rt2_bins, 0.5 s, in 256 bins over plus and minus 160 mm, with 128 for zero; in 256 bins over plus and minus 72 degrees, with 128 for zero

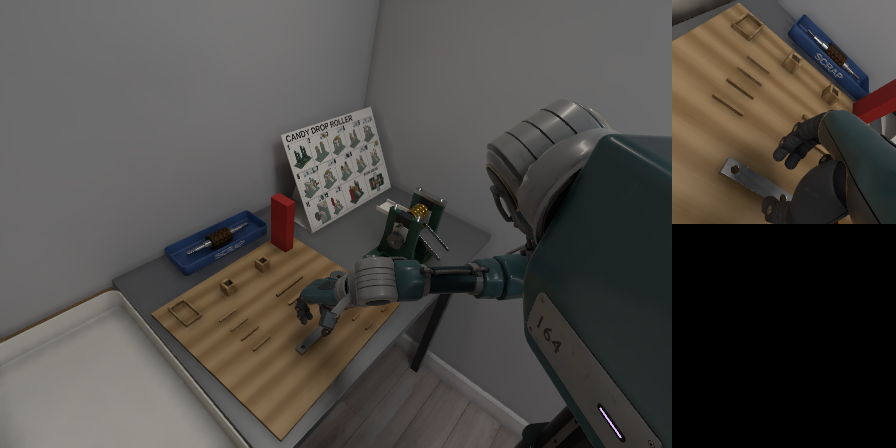R 257 -337 63, 0 0 -100, 68 -73 0, 36, tips 15 22 124, 23 72 126, 6 72 125, -10 40 66, -21 39 59. Base. Camera 351 146 703, -18 -78 -60, -98 14 11

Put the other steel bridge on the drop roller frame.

0 128 129 114 128 128 128 161 128 128 128 128 128 128 128 128 128 128 128 128 128 128 128 128 128 128
